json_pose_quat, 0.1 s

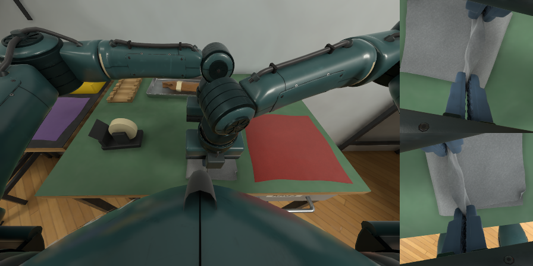R 290 -20 896, 14 7 -99, 4 -100 -7, 3. L 375 -15 895, -8 8 -99, -2 100 8, 5. Base. Head 0 50. Camera 106 0 1229, 64 0 -77, 0 -100 0
{"right": {"position": [0.290, -0.020, 0.896], "rotation": [0.035, -0.997, -0.019, -0.072], "gripper": 0.003}, "left": {"position": [0.375, -0.015, 0.895], "rotation": [0.038, 0.012, -0.998, -0.040], "gripper": 0.005}, "base": [0.000, 0.000, 0.000], "head": [0.001, 0.872]}

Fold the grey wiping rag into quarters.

{"right": {"position": [0.291, -0.033, 0.883], "rotation": [0.040, -0.997, -0.019, -0.068], "gripper": 0.000}, "left": {"position": [0.376, -0.029, 0.883], "rotation": [0.042, 0.012, -0.998, -0.044], "gripper": 0.006}, "head": [0.003, 0.872]}
